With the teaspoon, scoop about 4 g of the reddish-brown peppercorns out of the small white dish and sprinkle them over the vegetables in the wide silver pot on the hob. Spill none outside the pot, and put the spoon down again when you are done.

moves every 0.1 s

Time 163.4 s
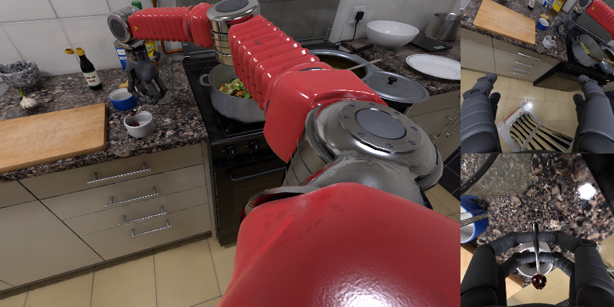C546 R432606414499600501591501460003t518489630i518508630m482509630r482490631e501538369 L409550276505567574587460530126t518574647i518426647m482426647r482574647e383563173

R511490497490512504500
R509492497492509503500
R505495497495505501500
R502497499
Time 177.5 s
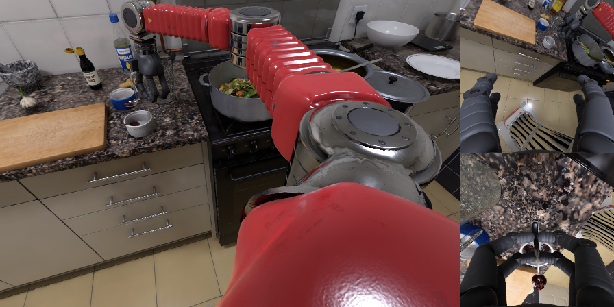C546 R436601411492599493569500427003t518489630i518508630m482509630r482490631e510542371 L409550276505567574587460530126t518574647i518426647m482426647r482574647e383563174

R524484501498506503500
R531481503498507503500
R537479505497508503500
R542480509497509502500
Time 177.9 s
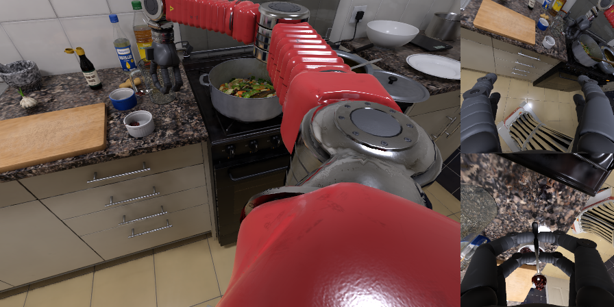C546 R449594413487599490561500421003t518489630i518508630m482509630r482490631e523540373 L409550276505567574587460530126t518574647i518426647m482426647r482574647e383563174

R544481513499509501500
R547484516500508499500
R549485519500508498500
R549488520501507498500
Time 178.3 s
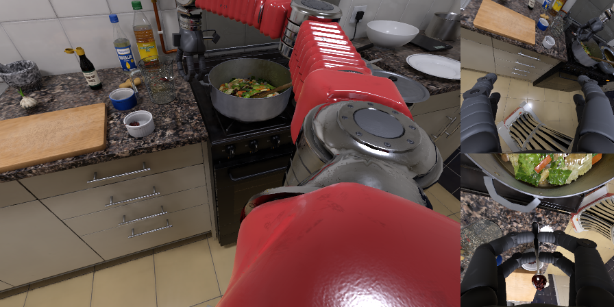C546 R468588420487599492551499414003t518489630i518508630m482509630r482490631e537539372 L409550276505567574587460530126t518574647i518426647m482426647r482574647e383563174

R547490521502506497500
R548492523502505496500e520497497
R548493524502505496500e515497497
R548496524502505495500e512498497
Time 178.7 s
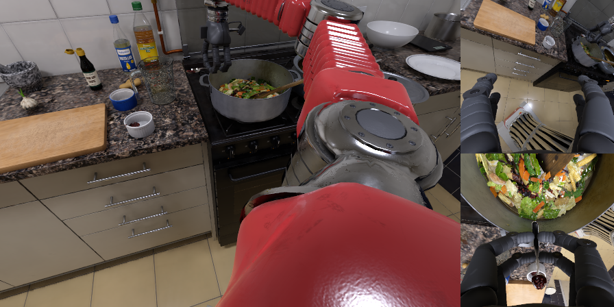C546 R488586430492600495544500410003t518489630i518508630m482509630r482490631e545539371 L409550276505567575587460530126t518574647i518426647m482426647r482574647e383563173

R547497524503504494500e509500498
R545496524504503493500e506499498
R543495523506503491500e506499498
R542494520508502489500e506499498
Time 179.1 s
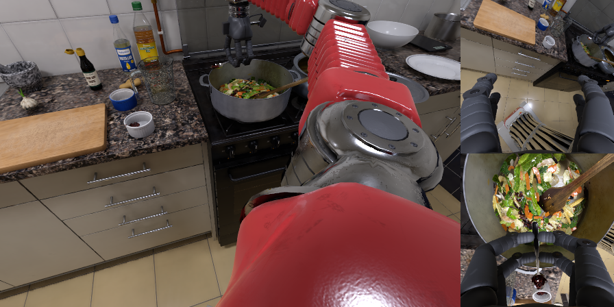C546 R506585439502600502540501408003t518489630i518508630m482509630r482490631e548538370 L409550276505567575587460530126t518574647i518426647m482426647r482574647e383564173

R540492519509502487500e507500498
R538491517511502485500e507500498
R533491515511501483500e507500498
R527492512511500482500
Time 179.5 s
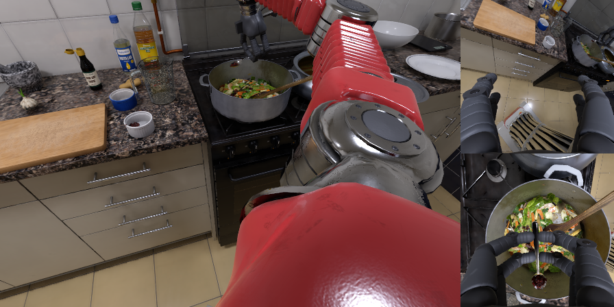C546 R522582447524596516539506408003t518489630i518508630m482509630r482490631e551538369 L409550276505567575587460530126t518574647i518426647m482426647r482574647e383564173

R521491510511500482500
R513491506511499483500
R508491502510499483500
R504492500510499482500
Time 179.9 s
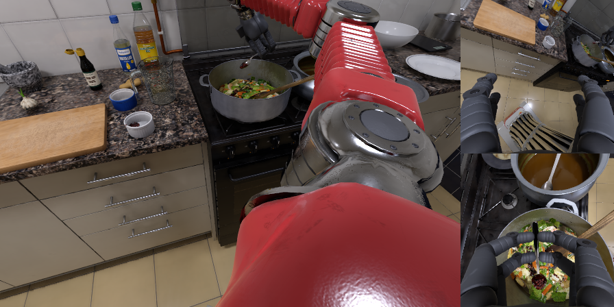C546 R527579449546584530541510409003t518489630i518508630m482509630r482490631e552539369 L409550276505567574587460530126t518574647i518426647m482426647r482574647e383564173

R501493500509498482500
R500493499509498482500
R500494498509498483500
R499495497509498483500
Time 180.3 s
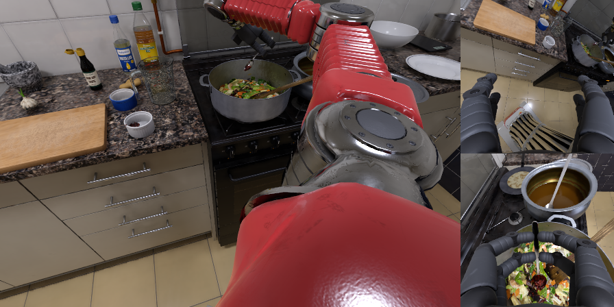C546 R528576450562568540546510412003t518489630i518508630m482509630r482490631e551540369 L409550276505567574587460530126t518574647i518426647m482426647r482574647e383564173

R498496497509498482500
R498497498509499483500
R498498498509498484500
R499498498507498487500
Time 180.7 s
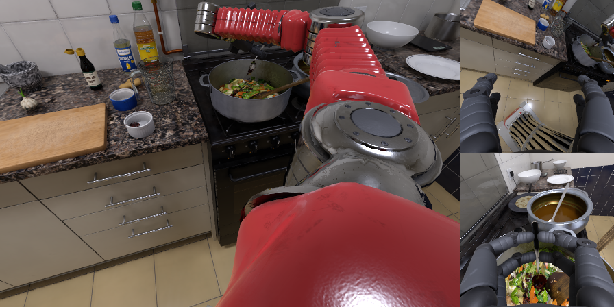C546 R527575449575543550551510415003t518489630i518508630m482509630r482490631e548541370 L409550276505567574587460530126t518574647i518426647m482426647r482574647e383564173

R499498497505499490500
R495495496
R489493494
R480490491498502503500
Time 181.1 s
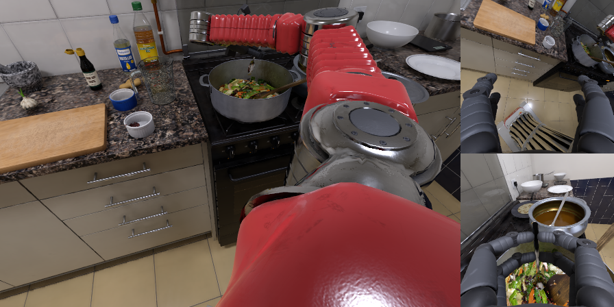C546 R524573447578537551552509415003t518489630i518508630m482509630r482490631e546542370 L409550276505567574587460530126t518574647i518426647m482426647r482574647e383564173

R473488488496503505500e482492505
R473489489496503506500e480484504 Le500501501
R479491491497502505500e484480502 Le500501500
R483492492497502504500e484479501
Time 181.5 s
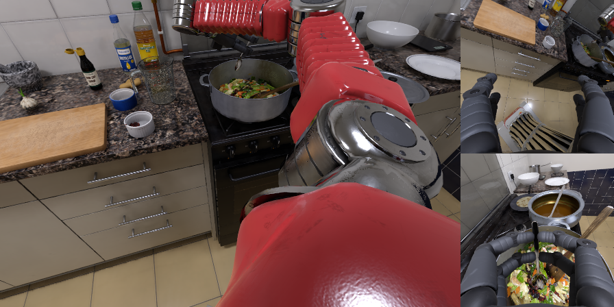C546 R514569443576545547548508413003t518489630i518508630m482509630r482490631e539536372 L409550276505567574587460530126t518574647i518426647m482426647r482574647e383564174

R484492492497502504500e484481501
R476492488496503505500e480481500
R465493483495503506500e473479499
R458496480495502506500e467481499
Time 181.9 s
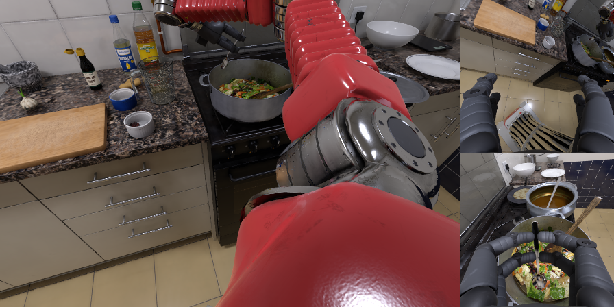C546 R502567437574553541544507411003t518489630i518508630m482509630r482490631e530528372 L409550276505567574587461530126t518574647i518426647m482426647r482574647e383564173

R455499478495502506500e465482497
R455502477495502506500e465486496
R455503477495502506500
R456507478495501505500
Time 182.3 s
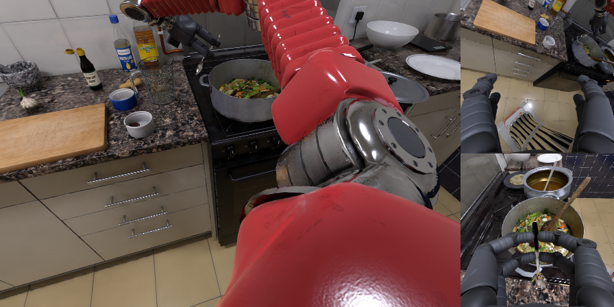C546 R483569428571561535542504409003t518489630i518508630m482509630r482490631e516522370 L409550276505567574587461530126t518574647i518426647m482426647r482574647e383564174

R457510478496500504500
R459514480
R459517481499499502500
R461519482
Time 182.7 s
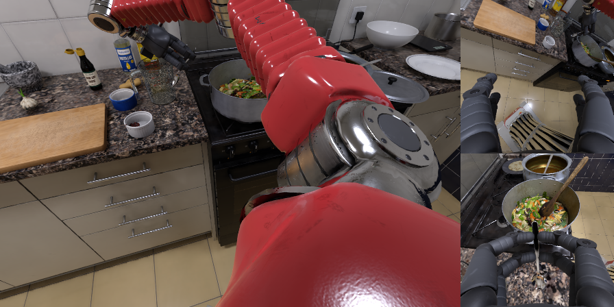C546 R466575420569564534542502409003t518489630i518508630m482509630r482490631e501524368 L409550276505567574587460530126t518574647i518426647m482426647r482574647e383564173

R462519482500499501500
R461520482500498500500
R462519483
R464518484500498500500
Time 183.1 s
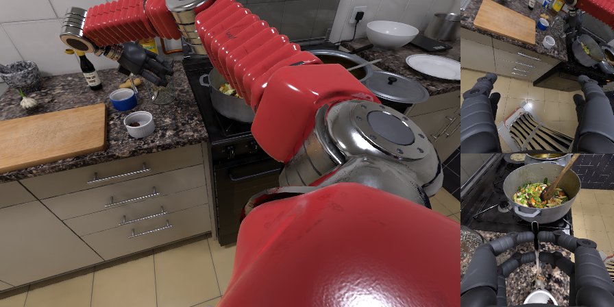C546 R451583414568564535544502410003t518489630i518508630m482509630r482490631e486530363 L409550276505567574587461530126t518574647i518426647m482426647r482574647e383564173

R469516485
R477511489500499501500
R485506493500499501500
R493503496
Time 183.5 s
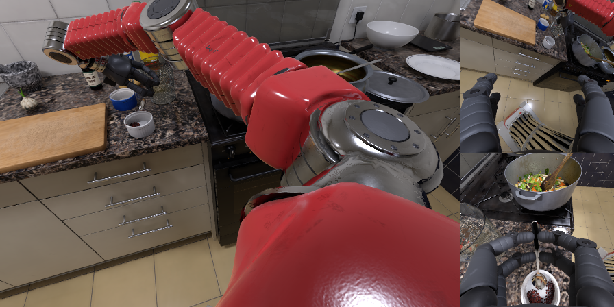C546 R440589409568564536545502411003t518489630i518508630m482509630r482490631e476534357 L409550276505567574587460530126t518574647i518426647m482426647r482574647e383564173

hold
hold
hold
hold
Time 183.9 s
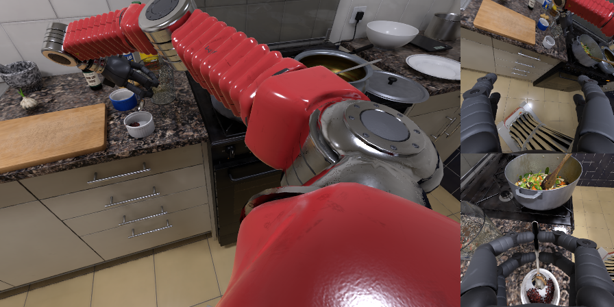C546 R440589409567564536545502411003t518489630i518508630m482509630r482490631e475535357 L409550276505567574587460530126t518574647i518426647m482426647r482574647e383564173

hold
R501498500
R501497500
hold
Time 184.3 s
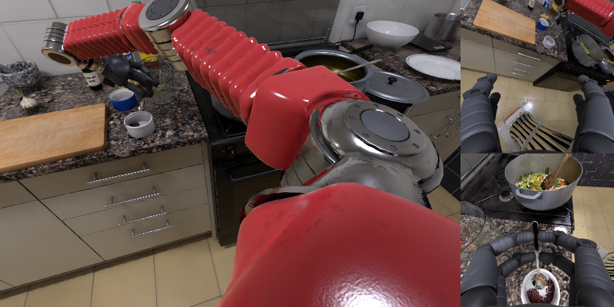C546 R440589409567564536545502411003t518489630i518508630m482509630r482490631e475534357 L409550276505567574587460530126t518574647i518426647m482426647r482574647e383564173

hold
hold
hold
hold
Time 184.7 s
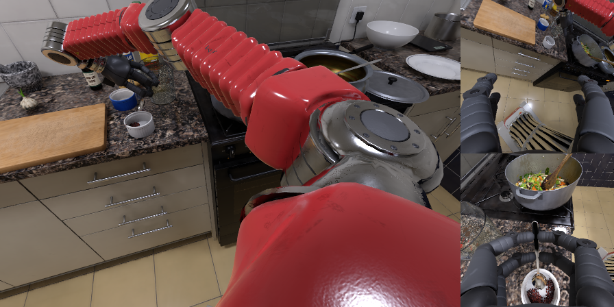C546 R440589409567564536545502411003t518489630i518508630m482509630r482490631e475534357 L409550276505567574587460530126t518574647i518426647m482426647r482574647e383564173

hold
hold
hold
hold
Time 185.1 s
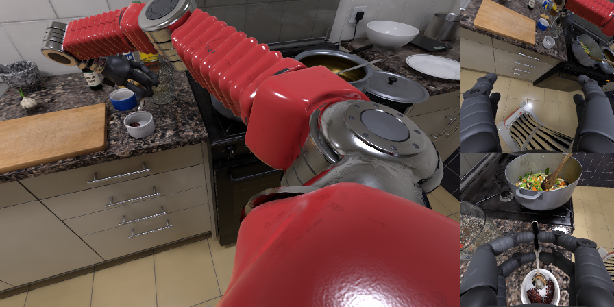C546 R440589409567564536545502411003t518489630i518508630m482509630r482490631e475534357 L409550276505567574587460530126t518574647i518426647m482426647r482574647e383564173

hold
hold
hold
hold
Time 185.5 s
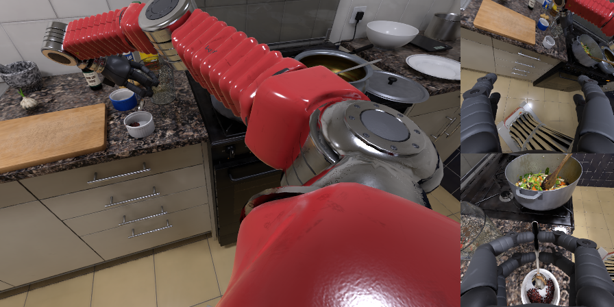C546 R440589409567564536545502411003t518489630i518508630m482509630r482490631e475534357 L409550276505567574587460530126t518574647i518426647m482426647r482574647e383564173

hold
Rt500503498m500496498
hold
hold
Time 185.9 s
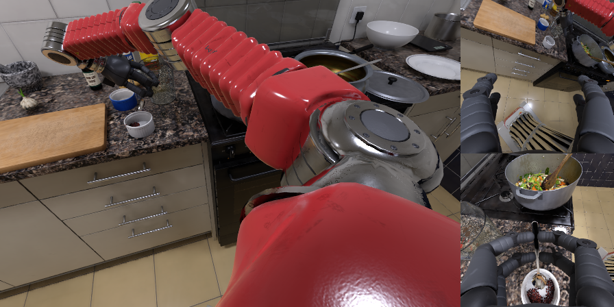C546 R440589409567564536545502411003t518489630i518508630m482509630r482490631e475534357 L409550276505567574587460530126t518574647i518426647m482426647r482574647e383564173

hold
hold
hold
hold
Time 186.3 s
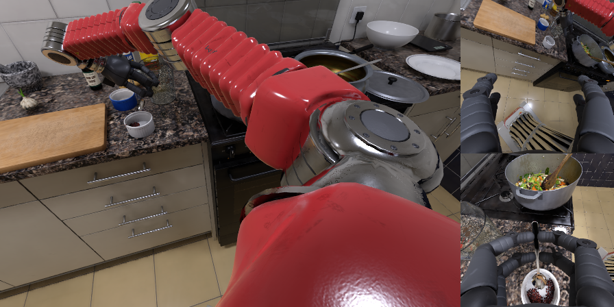C546 R440589409567564536545502411003t518489630i518508630m482509630r482490631e475534357 L409550276505567574587460530126t518574647i518426647m482426647r482574647e383564173

hold
hold
hold
hold
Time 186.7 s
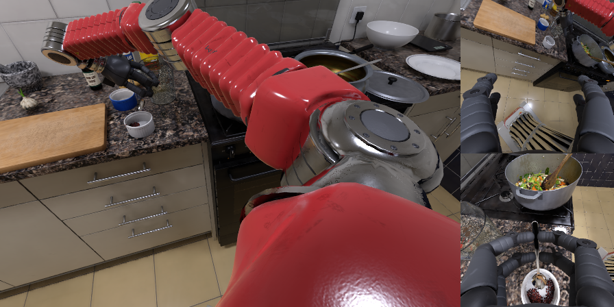C546 R440589409567564536545502411003t518489630i518508630m482509630r482490631e475534357 L409550276505567574587460530126t518574647i518426647m482426647r482574647e383564173

hold
hold
hold
hold
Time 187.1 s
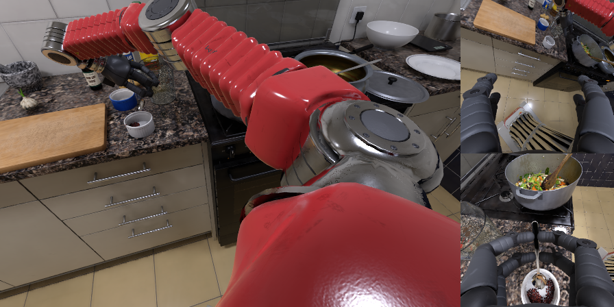C546 R440589409567564536545502411003t518489630i518508630m482509630r482490631e475534357 L409550276505567574587460530126t518574647i518426647m482426647r482574647e383564173

hold
hold
hold
hold
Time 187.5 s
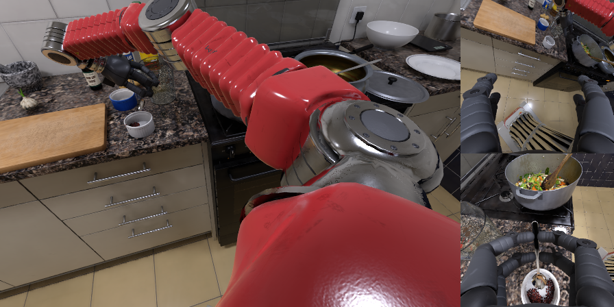C546 R440589409567564536545502411003t518489630i518508630m482509630r482490631e475534357 L409550276505567574587460530126t518574647i518426647m482426647r482574647e383564173

hold
hold
hold
hold
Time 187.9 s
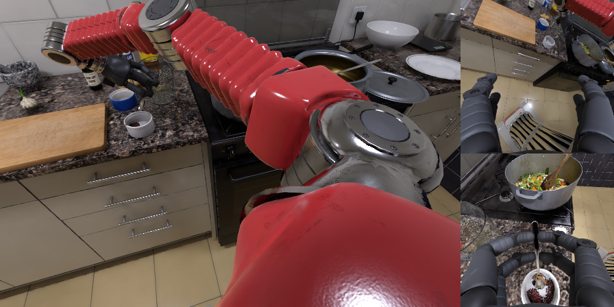C546 R440589409567564536545502411003t518489630i518508630m482509630r482490631e475534357 L409550276505567574587460530126t518574647i518426647m482426647r482574647e383564173

hold
hold
hold
hold
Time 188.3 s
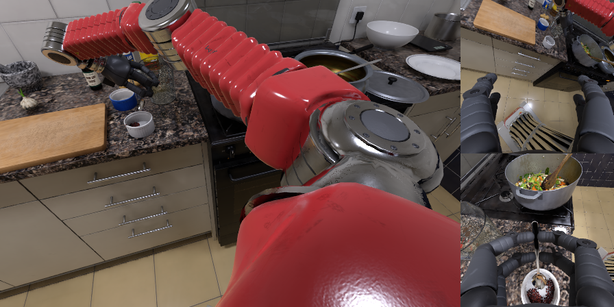C546 R440589409567564536545502411003t518489630i518508630m482509630r482490631e475534357 L409550276505567574587460530126t518574647i518426647m482426647r482574647e383564173

hold
R500506499501500499500
R499515499
R497523499502500498500
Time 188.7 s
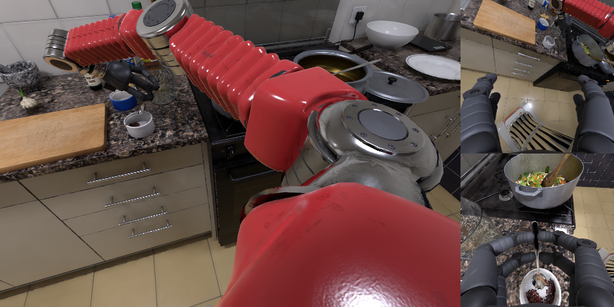C546 R440593409568563537545503411003t518489630i518508630m482509630r482490631e474536356 L409550276505567574587460530126t518574647i518426647m482426647r482574647e383564173

R497526499502500497500
R497526498500500499500
R498523498499500502500
R498517498497500506500
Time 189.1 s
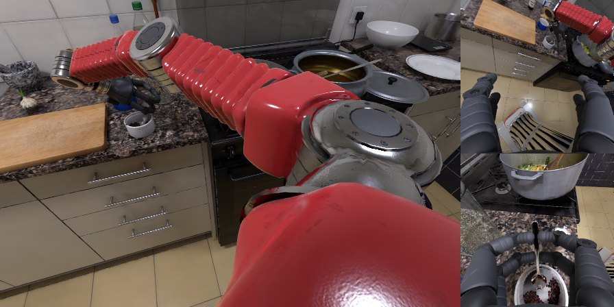C546 R438604408568563537545503411003t518489630i518508630m482509630r482490631e470544353 L409550276505567574587460530126t518574647i518426647m482426647r482574647e383564173

R496511497496500508500
R495507497496500509500
R494506496495500510500
R495504496495500509500
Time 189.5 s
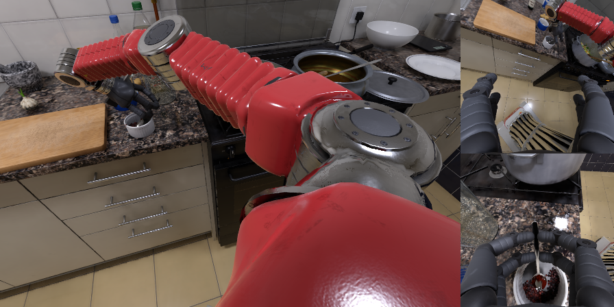C546 R436608407560573532545502411003t518489630i518508630m482509630r482490631e473544356 L409550276505567575587460530126t518574647i518426647m482426647r482574647e383564173

R495503497496500508500
R497502498495500509500
R501501500494500511500
R506501502493500514500
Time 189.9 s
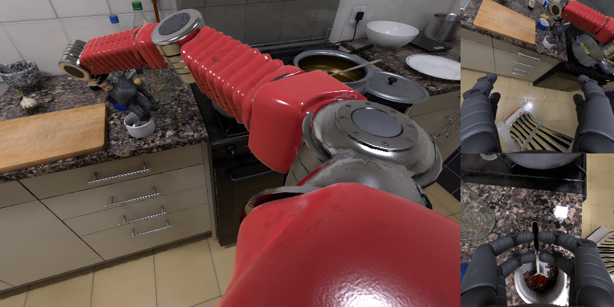C546 R434610406549583526545502411003t518489630i518508630m482509630r482490631e478542359 L409550276505567574587460530126t518574647i518426647m482426647r482574647e383564173

R508503503492500516500
R508502503491500517500
R507502503490500518500e536495517
R506501503490500517500
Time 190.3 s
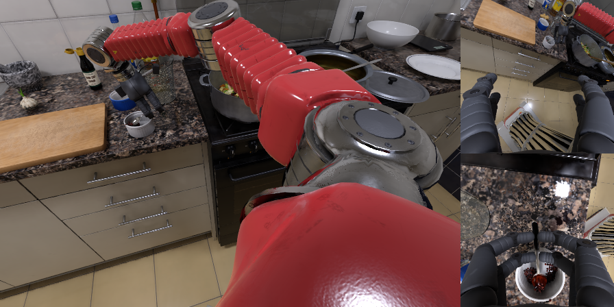C546 R436611407527595515545501410003t518489630i518508630m482509630r482490631e493539367 L409550276505567574587460530126t518574647i518426647m482426647r482574647e383563173

R506500502491500517500
R504493501492500516500
R504489501492500515500
R503484501493500514500
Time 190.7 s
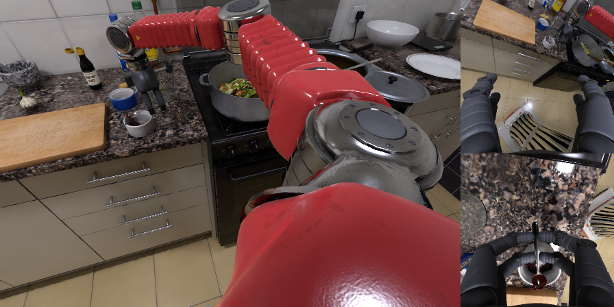C546 R437609408506600504545501410003t518489630i518508630m482509630r482490631e506539371 L409550276505567574587460530126t518574647i518426647m482426647r482574647e383563174

R503482501493500513500
R502483501494500510500
R502486500496500508500
R501492500498500505500
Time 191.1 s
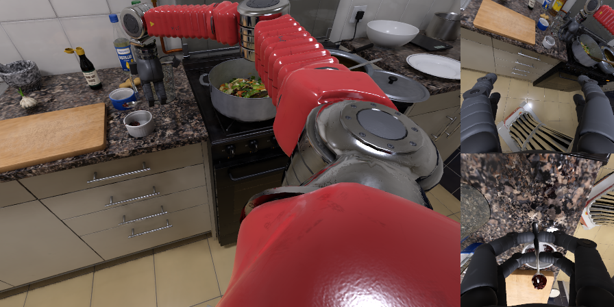C546 R437603408492600497544501410003t518489630i518508630m482509630r482490631e514538372 L409550276505567574587460530126t518574647i518426647m482426647r482574647e383563174

hold
hold
hold
R501498499
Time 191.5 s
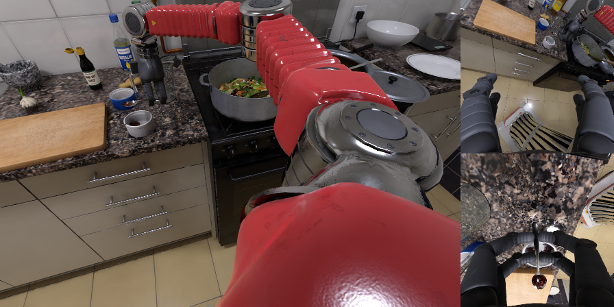C546 R437603408491600496544500410003t518489630i518508630m482509630r482490631e515538372 L409550276505567574587460530126t518574647i518426647m482426647r482574647e383563174

hold
hold
hold
hold
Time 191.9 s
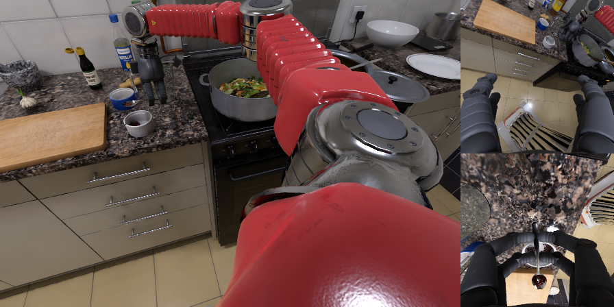C546 R437603408492600496544500410003t518489630i518508630m482509630r482490631e515538372 L409550276505567574587460530126t518574647i518426647m482426647r482574647e383563174

hold
hold
hold
hold
